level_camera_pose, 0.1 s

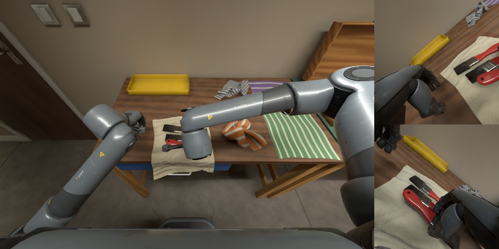R 17 524 299, 0 100 1, 8 -1 100, 30, tips 17 21 124, 25 68 125, 6 67 124, -14 63 121. L -192 479 337, 0 100 0, -3 0 -100, 40, tips 17 -18 123, 26 -74 125, 6 -75 125, -15 -75 121. Base. Head 0 52. Camera 1416, 0 79 62, 100 0 0
R504631325500600501508499600030t500500500i500500500m500500500r500500500 L452620334500600500497500400040t500500500i500500500m500500500r500500500 B500500500 E500500

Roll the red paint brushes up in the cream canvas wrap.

R509627326500600501506499600016t501512498i499494499m500498499r500498499 L452620334500600500497500400036t500499500i500501500m500501500r500502500 E501500
